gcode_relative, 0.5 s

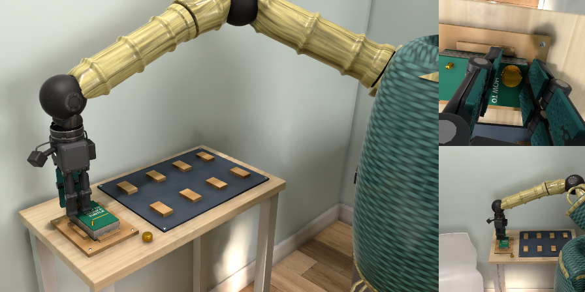R 733 264 57, 0 1 -100, 87 -49 0, 32. Camera 119 872 551, 38 -83 -40, -90 -43 3

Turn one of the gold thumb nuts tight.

G91 G1 X-0.1 Y-0.9 Z-0.9 A-0.4 B-0.1 C57.3 S31.9
